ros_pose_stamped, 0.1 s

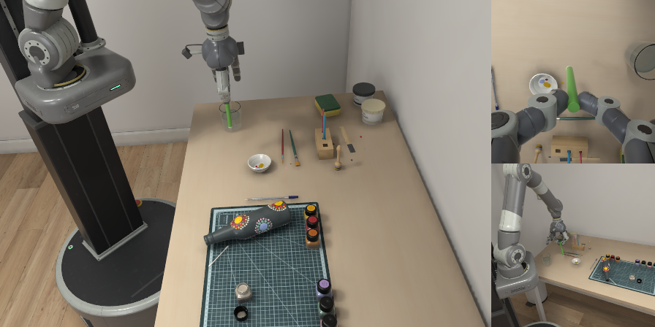R 380 319 231, 0 -1 -100, -71 70 -1, 7, tips 0 -16 176, 30 99 175, 0 14 178, -30 99 175. Camera 1246 -362 893, -59 49 -65, 70 71 -9
pose: {position: {x: 0.3801, y: 0.3188, z: 0.2314}, orientation: {x: -0.386, y: 0.923, z: -0.003, w: 0.001}}
gripper: {position: 0.0068}
thumb: {thumb_x: 0.0000, thumb_y: -0.0164, thumb_z: 0.1757}
index: {index_x: 0.0303, index_y: 0.0988, index_z: 0.1750}
middle: {middle_x: 0.0000, middle_y: 0.0137, middle_z: 0.1781}
ring: {ring_x: -0.0303, ring_y: 0.0988, ring_z: 0.1750}

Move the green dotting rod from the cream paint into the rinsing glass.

pose: {position: {x: 0.3403, y: 0.3536, z: 0.2322}, orientation: {x: -0.414, y: 0.910, z: 0.002, w: -0.003}}
gripper: {position: 0.0000}
thumb: {thumb_x: 0.0000, thumb_y: -0.0088, thumb_z: 0.1729}
index: {index_x: 0.0303, index_y: 0.0984, index_z: 0.1752}
middle: {middle_x: 0.0000, middle_y: 0.0020, middle_z: 0.1738}
ring: {ring_x: -0.0303, ring_y: 0.0984, ring_z: 0.1752}
